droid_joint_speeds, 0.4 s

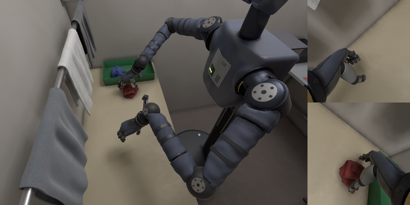R joints 55 64 -85 107 30 -49 68, 521 -307 863, 0 1 -100, 100 -5 0, 96, tips 15 -12 123, 20 102 125, 4 106 125, -12 107 121, -28 104 102. L joints 49 32 -70 110 22 -83 68, 519 80 914, 0 0 -100, -100 3 0, 52, tips 15 -13 124, 21 -80 125, 4 -80 125, -13 -81 122, -27 -83 109. Torso joints 766. Base. Camera 463 497 1636, -9 -64 -76, -99 14 0

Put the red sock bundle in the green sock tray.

[-0.10, -0.06, -0.01, -0.10, -0.12, 0.08, 0.06, 0.00, 0.000, 0.000, 0.000, 0.000, 0.000, 0.000, 0.000, 0.000, 0.000, 0.000, 0.000, 0.000, 0.000, 0.000, 0.000, 0.00, 0.00, 0.00, 0.00, 0.00, 0.00, 0.00, 0.46, 0.000, 0.000, 0.000, 0.000, 0.000, 0.000, 0.000, 0.000, 0.000, 0.000, 0.000, 0.000, 0.000, 0.000, 0.000, 0.000, 0.000, 0.000, 0.000]
